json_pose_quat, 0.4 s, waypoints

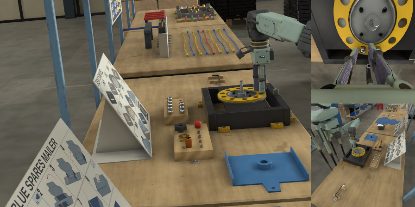R 533 -70 105, -1 0 -100, 0 -100 0, 28. Base. Camera 856 1699 614, 4 -96 -29, -100 -1 -9
{"arm": {"position": [0.533, -0.070, 0.105], "rotation": [0.001, -1.000, 0.001, 0.003], "gripper": 0.028}, "base": [0.000, 0.000, 0.000]}

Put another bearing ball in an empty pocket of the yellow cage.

{"arm": {"position": [0.576, -0.077, 0.166]}}
